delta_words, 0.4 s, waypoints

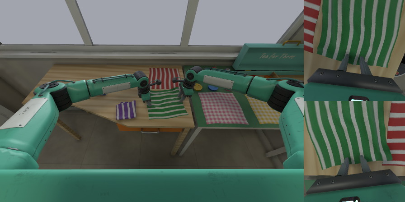R 191 635 514, -19 98 -3, -14 0 99, 35. L -16 638 484, 21 98 2, 10 -1 -100, 34. Base. Head 0 52. Camera 1396, 0 79 61, 100 0 0

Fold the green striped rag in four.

R down 7 L down 7 B500500500
